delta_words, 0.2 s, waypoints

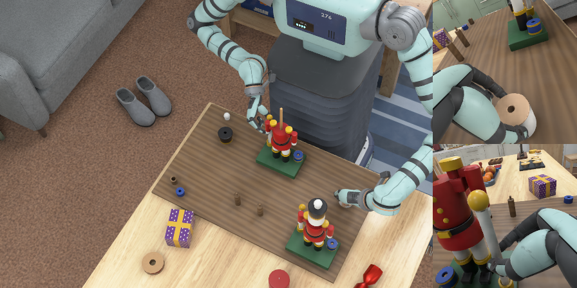R 18 1640 1036, 60 59 -54, -70 5 -72, 5, tips 13 27 104, 13 51 105, 5 38 53. L 245 1709 822, 5 93 37, 99 0 -14, 26, tips 12 -12 104, 13 -63 105, 5 -38 53. Base. Camera 1755, -8 85 52, 100 9 0

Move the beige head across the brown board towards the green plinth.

R right 0 open 8t500494500i499506500m500499503 L right 0 ccw 1 close 14t501487498i501513497m500500500 B501500500
